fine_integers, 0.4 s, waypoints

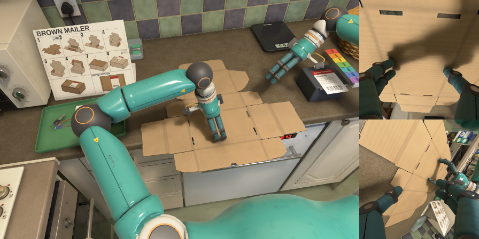R 539 -183 1060, -21 69 -70, -56 50 66, 66, tips 0 -42 146, 12 41 147, -12 41 147. L 454 25 966, -1 -26 -97, 100 1 -1, 96, tips 0 57 145, 12 -57 146, -12 -56 147. Base. Camera -15 183 1617, 62 -5 -79, -14 -99 -5
53927,-18318,105961,-9695,26894,12063,6562,0,-4203,14578,1152,4074,14658,-1152,4063,14666,45361,2528,96563,20701,20981,-2867,9647,0,5735,14530,1152,-5671,14574,-1152,-5575,14672,0,0,0

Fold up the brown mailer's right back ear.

55353,-17848,106063,-5590,27214,14353,6601,0,-4181,14578,1151,4133,14659,-1151,4058,14659,45007,2576,95892,20314,20104,-1191,9663,0,5777,14524,1152,-5656,14666,-1152,-5611,14668,-7,-17,0
